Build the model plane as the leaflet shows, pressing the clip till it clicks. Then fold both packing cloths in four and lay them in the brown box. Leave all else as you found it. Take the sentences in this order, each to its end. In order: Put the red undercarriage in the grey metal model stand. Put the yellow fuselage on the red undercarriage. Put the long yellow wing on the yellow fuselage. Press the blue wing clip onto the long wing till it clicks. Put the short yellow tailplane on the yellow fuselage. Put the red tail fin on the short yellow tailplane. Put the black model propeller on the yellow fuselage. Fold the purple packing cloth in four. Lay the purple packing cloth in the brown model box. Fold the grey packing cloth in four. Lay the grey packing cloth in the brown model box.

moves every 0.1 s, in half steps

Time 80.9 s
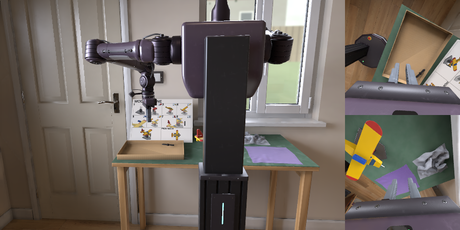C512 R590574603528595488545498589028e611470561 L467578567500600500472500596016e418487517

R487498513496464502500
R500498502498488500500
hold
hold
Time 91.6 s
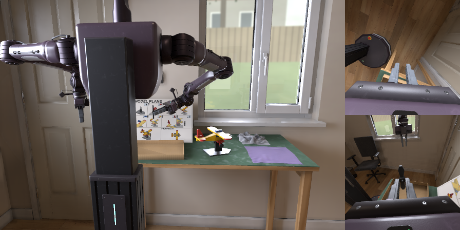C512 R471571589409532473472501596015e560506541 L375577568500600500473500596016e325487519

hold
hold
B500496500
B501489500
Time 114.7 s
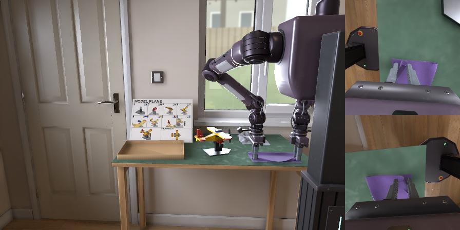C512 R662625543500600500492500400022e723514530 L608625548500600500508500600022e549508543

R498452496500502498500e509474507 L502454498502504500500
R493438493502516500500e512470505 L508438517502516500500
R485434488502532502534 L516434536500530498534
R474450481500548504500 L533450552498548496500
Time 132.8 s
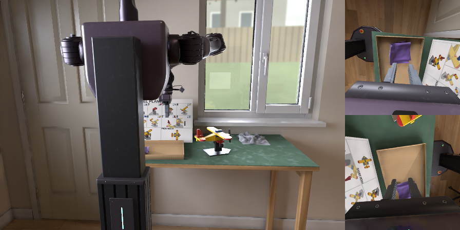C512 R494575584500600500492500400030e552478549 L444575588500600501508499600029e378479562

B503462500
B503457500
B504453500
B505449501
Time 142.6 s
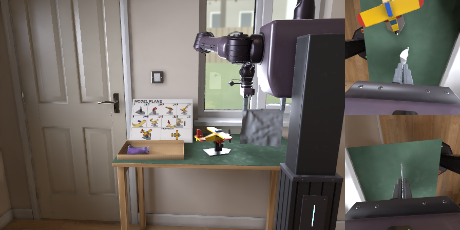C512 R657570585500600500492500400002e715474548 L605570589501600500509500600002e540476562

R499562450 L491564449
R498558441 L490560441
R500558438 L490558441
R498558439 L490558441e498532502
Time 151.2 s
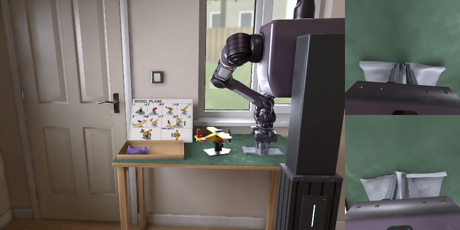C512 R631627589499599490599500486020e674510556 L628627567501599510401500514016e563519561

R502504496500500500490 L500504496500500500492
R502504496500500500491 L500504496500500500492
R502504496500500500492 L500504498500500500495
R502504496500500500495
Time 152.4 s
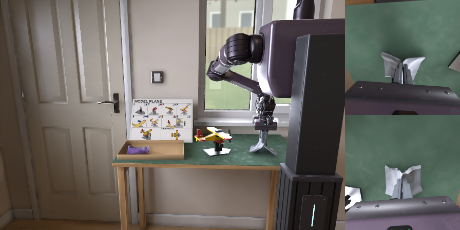C512 R632608589497599490597500476004e683500558 L626608568503599510403501524002e558510564

R510402503498540500500 L481402510502540500500
R510408503498548500500 L476408516500548500500
R510410501498554500500 L472412521500554500500
R508414503498558500500 L471416525500556500500e456432498
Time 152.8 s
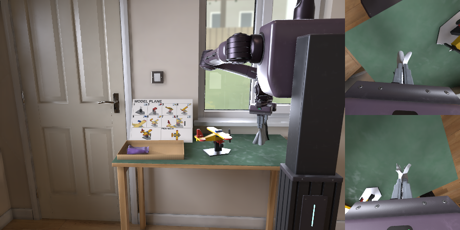C512 R634588590493599491581500442003e694491558 L621588573507599509419501558002e548497565

R506418503498560500500e527458495 L471420529500556500500
R504422500500560500500e521454492 L472424533500558502500
R500426500500562500500e521450492 L472428535500562500500
R498430498498564500500e517456492 L474430538500562500500
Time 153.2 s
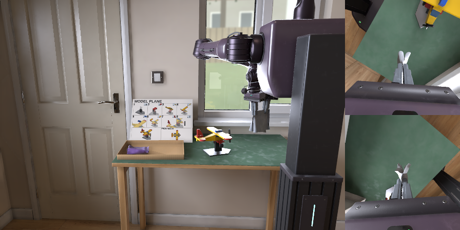C512 R634571590489599495547500412003e700481556 L615571580511599505453501588002e539483563

R496434498498562500500e511458491 L476434540500562500500e485444488
R494438497500560500500e509464491 L480438540500562500500e497442492
R494444495500556500500e505462492 L484444537502558500500e503454492
R495452493500550500500e501468494 L489452529502550500500e507466495
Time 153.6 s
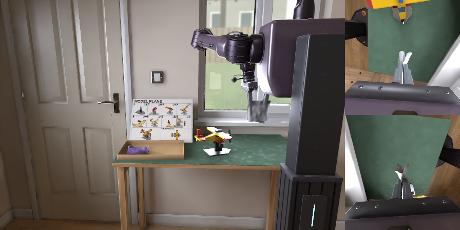C512 R633559590488599499509500400003e703472554 L611560588512599500491501600002e536472560

R495466493500538500500e498482496 L492466521500536500500
R498484496 L495482510500518500500
R500496498498504500500 L498496502
hold
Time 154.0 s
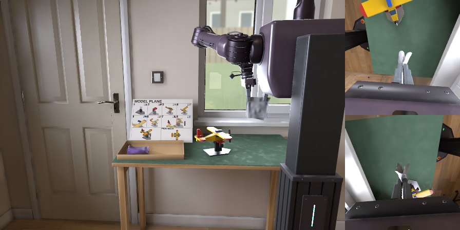C512 R632555590487599501491500400003e703470553 L610555592513599498508501600002e537469559

L500500498
B500501500
B500504500
B499510500
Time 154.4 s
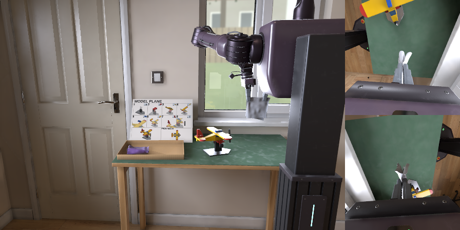C512 R631555590487599501492500400003e702470553 L609555592512599499508500600002e536469560

B498518500
L492500497500500500500 B497524499
B496530499
B496536500
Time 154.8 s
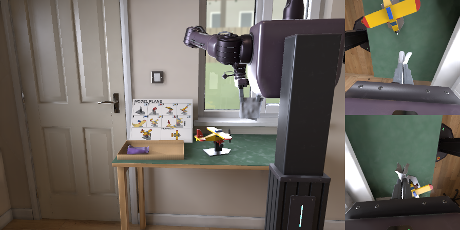C512 R619555589487599501492500400003e692470552 L598555591512599498508501600002e526469559

B496541500
L498498498 B495546499
B494551499
B494554499
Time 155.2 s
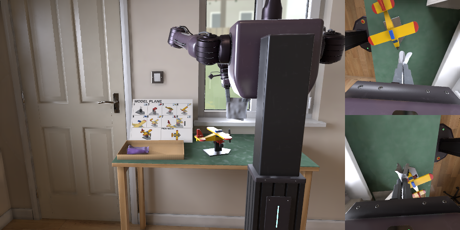C512 R599555589487599501491500400003e673470552 L577555590512599498508501600002e507469559

B494557499
B493560499
B493562500
B493563500
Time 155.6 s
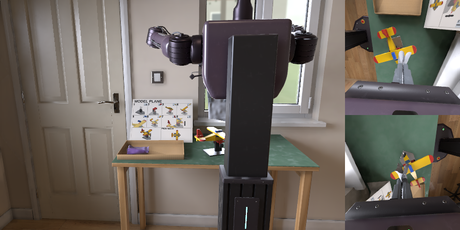C512 R572555588487599501491500400003e646470551 L550555590512599498508501600002e480469558

B493563499
B493563499
B493563499
B493561499
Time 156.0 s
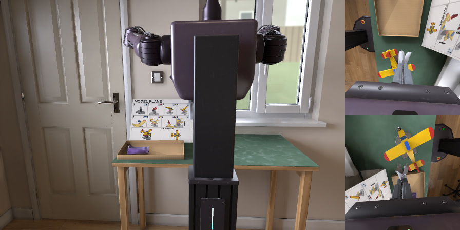C512 R547555587488599501491500400003e618470550 L525555589512599498509501600002e452469558

B493559499
B494556499
B494552499
B495548499
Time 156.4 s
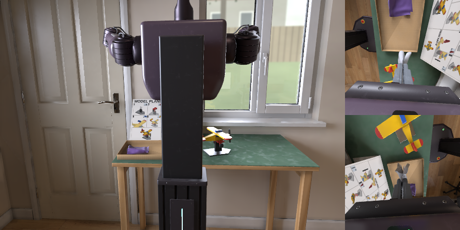C512 R519555586488599501491500400003e593470549 L498555588513599498509501600002e427469557

B495544500
B496539500
B496533499
B497527499
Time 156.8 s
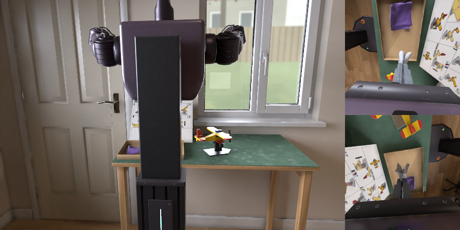C512 R503555586488599501490500400003e576470548 L481555588513599498509501600002e410469557

B498521500
B499514500
B499507500
hold
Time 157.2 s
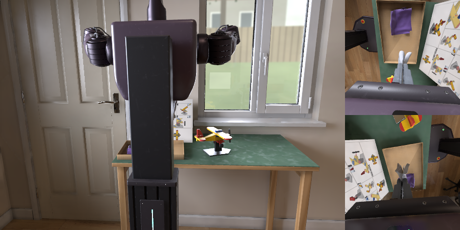C512 R498555586488599501490500400003e569470548 L476555588513599498509501600002e404469557

hold
hold
hold
hold
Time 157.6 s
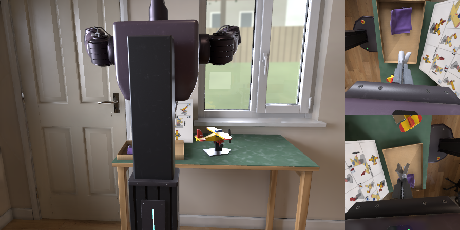C512 R498555586487599501490500400003e569470548 L477555588512599498509501600002e403469557

hold
hold
hold
R502502500 L502502498
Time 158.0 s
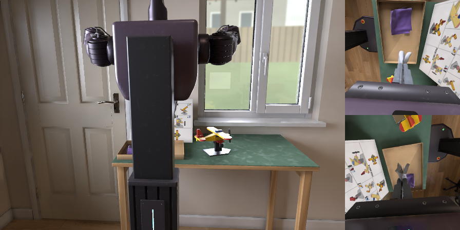C512 R498555586488599501490500400003e569470548 L476555588512599498509501600002e403469557

R501520512500498500500 L501520510500498500500
R502540524500496500500 L500540524500496500500
R500558536500496500500 L498558536500496500500
R500568544500496500500 L498568540502496500500
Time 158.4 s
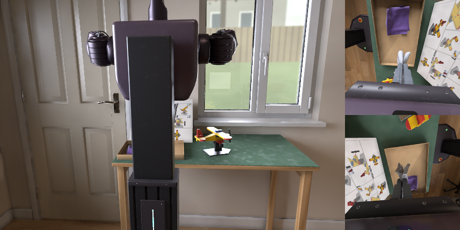C512 R498565592488599500493499400003e566474550 L476565594512599498507501600002e406473559

R500572544500494500500 L498572540502496500500
R500574540 L498574536502496500500
R501576532502496500500 L499576530502496500500e535540514
R502578524 L500580524e535542512
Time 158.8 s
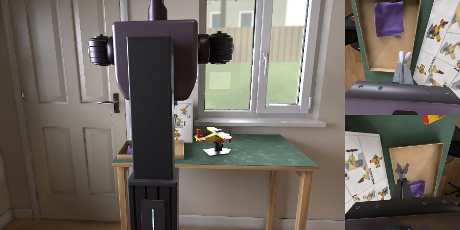C512 R498582601488599499497499400003e558484553 L476582602512599499504501600002e412482562

R501582512504500498500 L499582512e527546511
R500584496506500499500e478544502 L498584496506500499500e514548505
R500578476510500499500 L498578476510500499500
R500570460514500499500 L498572458512500499500
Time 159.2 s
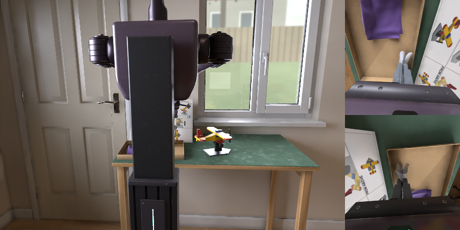C512 R497600600488599504497504400003e554493554 L476600600512599503504496600002e414491563

R499568446516500500500 L499566446516500500500
R500560440518500500500 L498560439518500500500
R500556436520500500500 L498556436520500500500
R500554436522502500500 L498554436522500498500e489532491
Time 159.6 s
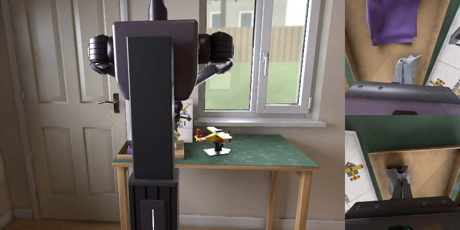C512 R497614587489598518497518402003e561500551 L476614587513598517504482598002e409499560

R498548436524502500500 L497548435524500498500
R498540436524500498500e505528492 L498540436524500498500e485542484
R500528444522500498500 L497528445522500498500e482544482
R498516458518500500519e507526491 L498516460518500500519e487534487
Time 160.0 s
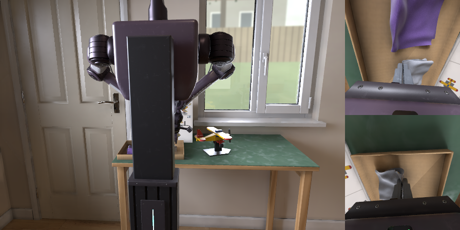C512 R497622574489593535497535406003e563507550 L475622575514593533503466594002e406507557

R500508478510498501500e509520491 L498508478512498499500
L499502492504498500500
R502500500
hold
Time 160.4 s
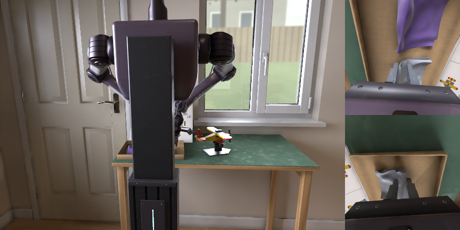C512 R497623573489592537497537407022e564509548 L475623574513592536502463593021e405509556

hold
hold
hold
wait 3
L502500498
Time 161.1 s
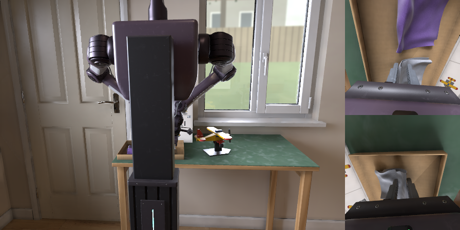C512 R497623573489592537497537407022e564509548 L475623574513592536502463593021e405509556

hold
hold
L500498500
hold
hold
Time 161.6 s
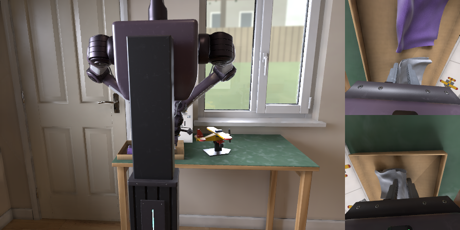C512 R497623573489592537497537407022e564509548 L475623574513592536502463593021e406510556

R501480486496500498500 L499480486496500502500
R500458476490500497500 L498458476490498503500
R498434480482502494500 L498434480483498506500
R501414488479504494538e501454512 L495414489479500508538e493452509
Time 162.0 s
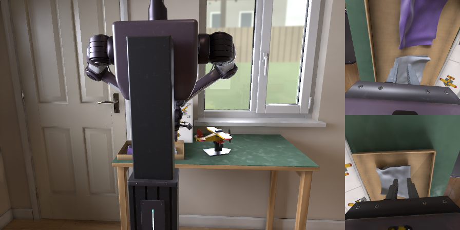C512 R497614569491595530498530405022e566505549 L475614570511595530503470595021e403506557

R513402511477506494500e505438511 L488400515479500508500e495438512
R527398531477506492500 L482398534477500510500e495434510
R547400535479504492500 L484400541477502510500e499436508
R563406533479504494500 L486406539479502508500
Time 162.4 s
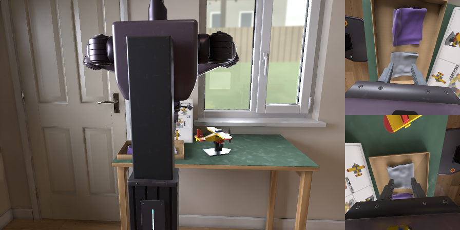C512 R502593575497599515496514401051e569491550 L471593576505599514505486599053e402492558

R570418523480504496500 L491416533483504506500
R567432515484504496500 L495430526485504507500
R555448510488504497500e525460487 L496448518487502505500e519462506
R542462506490504497500e509454491 L497462514492502503500e523458506
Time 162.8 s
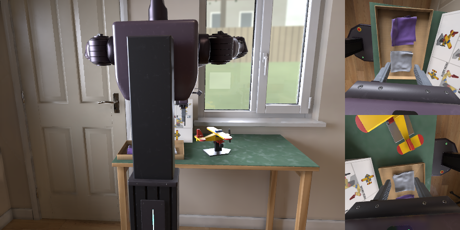C512 R516578579499600503493502400060e578481546 L470577583501600502507498600059e403483559

R524478502 L497480508
hold
hold
L498498498
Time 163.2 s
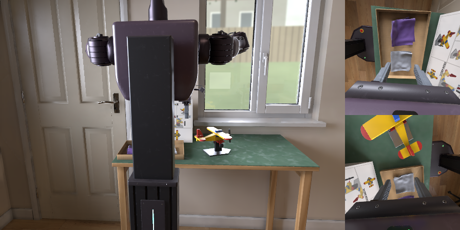C512 R519575580500600500492500400060e578477545 L469575584501600500508499600059e404480559

hold
L500498498500500502500
hold
L500498498500500500500
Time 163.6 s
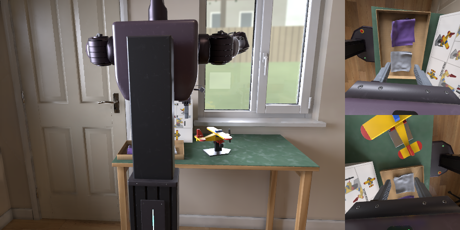C512 R519575580500600500492500400060e578477545 L469575584500600500508500600059e405480559

hold
hold
hold
L500500496
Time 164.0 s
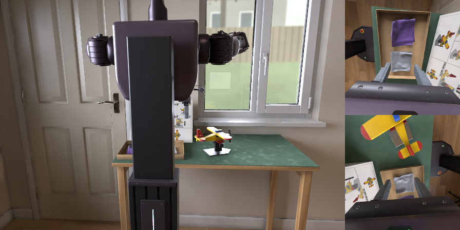C512 R519575580500600500492500400060e578477545 L469575584500600500508500600059e405480559

hold
hold
hold
hold
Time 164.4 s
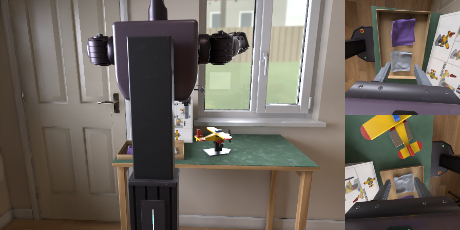C512 R519575580500600500492500400060e578477545 L469575584500600500508500600059e405480559

done
